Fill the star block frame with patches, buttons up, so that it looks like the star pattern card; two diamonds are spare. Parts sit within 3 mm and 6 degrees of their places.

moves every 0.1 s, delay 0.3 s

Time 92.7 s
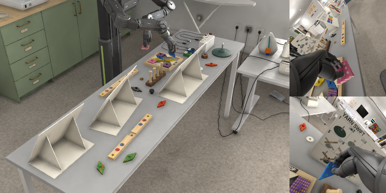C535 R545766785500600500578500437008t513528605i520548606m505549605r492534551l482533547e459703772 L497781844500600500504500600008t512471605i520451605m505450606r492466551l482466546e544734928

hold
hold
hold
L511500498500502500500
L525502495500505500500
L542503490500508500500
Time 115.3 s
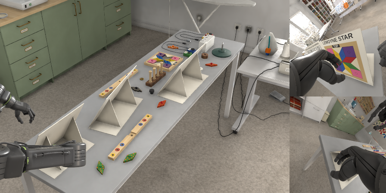C535 R356781522500600500487500599026t512520604i520559605m505559605r492533555l482533550e430721477 L354746561500600500403500475027t512480604i520441606m505441605r492466555l483467550e257691556

B497478522
B496473527
B496468532
B495463538
B495458543
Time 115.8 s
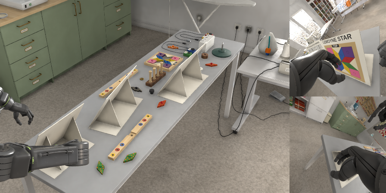C535 R357781519500600500481500598026t512520604i520559605m505559605r492533555l482533550e434721478 L353746558500600500405500469027t512480604i520441606m505441605r492466555l483467550e257691549

B494454547
B494449551
B494445555
B494441559
B494438562
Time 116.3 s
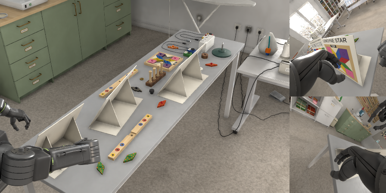C535 R363781510500600500467500594026t512520604i520559605m505559605r492533555l482533550e444721480 L353746547500600500411501455027t512480604i520441606m505441605r492466555l483467550e259691526

B494435566
B493433569
B493430571
B493428573
B493426574
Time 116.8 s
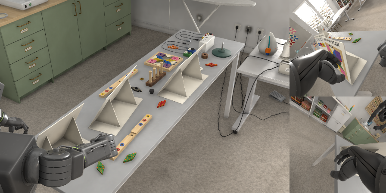C535 R374781498500600500446500584026t512520604i520559605m505559605r492533555l482533550e459721487 L356746532500600501423501436027t512480604i520441606m505441605r492466555l483467550e269691491

B493425576
B494424577
B494423577
B493423577
B493424577
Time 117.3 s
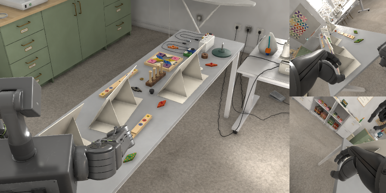C535 R390781487500600500426500567026t512520604i520559605m505559605r492533555l482533550e475721499 L364746515500600501443501418027t512480604i520441606m505441605r492466555l483467550e290691452

B493425576
B493426575
B493427574
B493429572
B494431569
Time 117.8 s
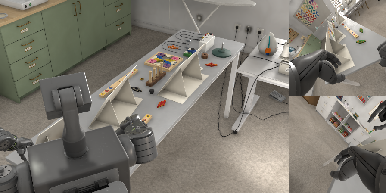C535 R409781481500600500410500543026t512520604i520559605m505559605r492533555l482533550e487721516 L376746500500600501468501405027t512480604i520441606m505441605r492466555l483467550e323691420

B494434566
B494437563
B493441560
B494445556
B494448552
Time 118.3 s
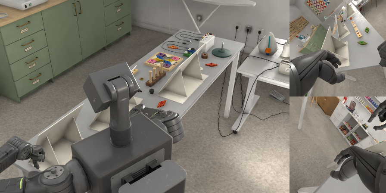C535 R428781480500600500402500519026t512520604i520559605m505559605r492533555l482533550e494721535 L391746491500600500493500400027t512480604i520441606m505441605r492466555l483467550e361691399

B495452548
B495457544
B495462539
B495467534
B496472529
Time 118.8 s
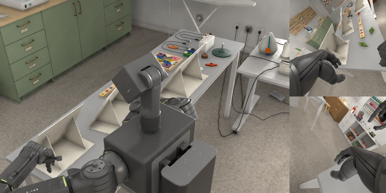C535 R442781483500600500400500500026t512520604i520559605m505559605r492533555l482533550e496721550 L403746486500600500513500401027t512480604i520441606m505441605r492466555l483467550e393691390

B497477524
B498482518
B498487512
B499493507
B500496503
